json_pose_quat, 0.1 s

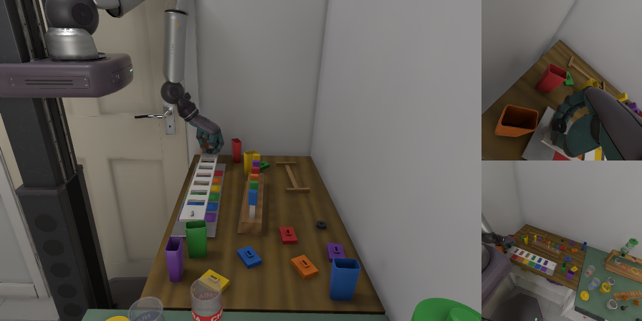R 374 167 71, -1 0 -100, 100 -3 -1, 17, tips 16 31 124, 24 61 125, 6 63 125, -10 43 56, -22 42 51. Camera 438 -843 493, 4 91 -42, 100 -4 1
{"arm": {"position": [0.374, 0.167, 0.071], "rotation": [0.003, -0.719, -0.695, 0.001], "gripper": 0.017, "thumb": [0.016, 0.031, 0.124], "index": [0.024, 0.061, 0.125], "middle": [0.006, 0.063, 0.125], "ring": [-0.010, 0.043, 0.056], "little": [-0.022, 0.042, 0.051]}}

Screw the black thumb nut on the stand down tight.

{"arm": {"position": [0.374, 0.166, 0.071], "rotation": [0.003, -0.713, -0.702, 0.002], "gripper": 0.002, "thumb": [0.016, 0.037, 0.122], "index": [0.024, 0.058, 0.124], "middle": [0.006, 0.061, 0.124], "ring": [-0.011, 0.043, 0.056]}}
